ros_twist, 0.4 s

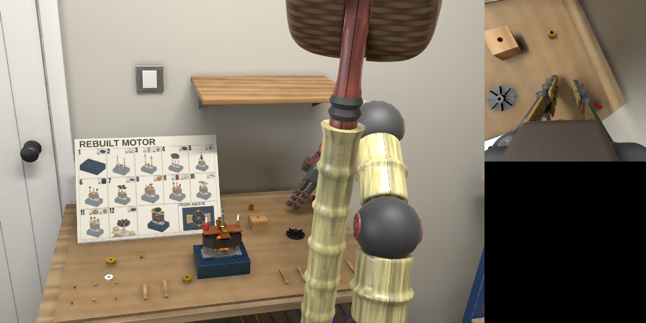R 710 -242 62, 42 20 -88, 78 -58 24, 32. Base. Camera -439 520 766, 83 -40 -39, -42 -91 5

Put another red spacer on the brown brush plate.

twist: {linear: {x: 0.083, y: -0.208, z: -0.004}, angular: {x: 0.05, y: 0.17, z: 0.34}}
gripper: {position: 0.032}
cmd_vel: {linear: {x: 0.000, y: 0.000}, angular: {z: 0.000}}
